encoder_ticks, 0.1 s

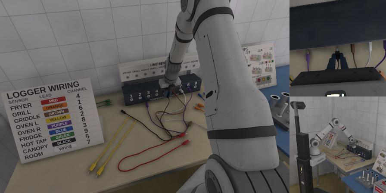R joints 35 44 100 7 22 -16, 564 -339 51, 23 -10 -97, -43 -90 -1, 14. Torso joints 561. Base. Camera 70 199 568, 65 -49 -58, -63 -78 -5
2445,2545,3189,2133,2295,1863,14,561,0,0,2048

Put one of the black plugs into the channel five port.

2443,2553,3172,2129,2304,1868,0,561,0,0,2048
